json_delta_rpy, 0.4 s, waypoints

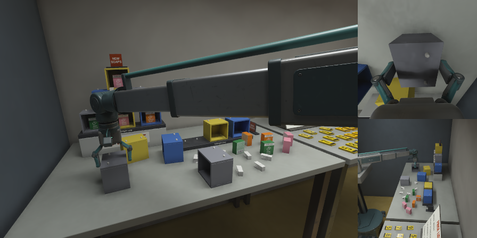R 684 499 83, -1 0 -100, -5 100 0, 96. Base. Camera 77 427 400, 92 -28 -27, -30 -95 -4

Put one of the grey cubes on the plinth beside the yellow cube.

{"arm": {"position": {"x": 0.1, "y": 0.0, "z": -0.1}, "rotation": {"roll": 0.0, "pitch": -0.5, "yaw": 0.0}, "grip": 0.82}, "base": {"forward": 0.0, "left": 0.2, "turn_left": 0.0}}
